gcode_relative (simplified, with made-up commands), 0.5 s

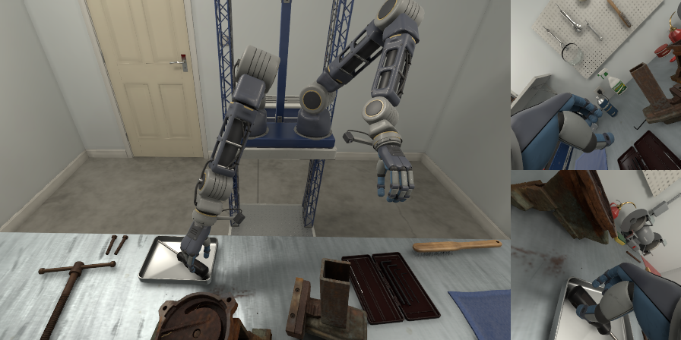R 792 -253 56, 0 0 -100, 85 -53 0, 24, tips 13 15 105, 12 66 106, 5 37 58, -9 35 51. L 758 203 270, 42 -7 -90, -90 -9 -42, 30, tips 13 -18 105, 18 -61 105, 3 -60 105, -10 -61 102. Camera 1237 -97 667, -82 -1 -57, -2 100 0

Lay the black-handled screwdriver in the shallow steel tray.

T1 G91 G1 X-37.6 Y0.2 Z87.1 A0.0 B0.0 C0.0 S40.9
T1 M100 (thumb) 0.1 -12.2 0.0
T1 M100 (index) 0.0 10.4 0.0
T1 M100 (middle) 0.0 0.0 2.3
T1 M100 (ring) 0.0 -0.1 2.6
T2 G91 G1 X0.0 Y0.0 Z0.0 A0.0 B0.0 C0.0 S30.3
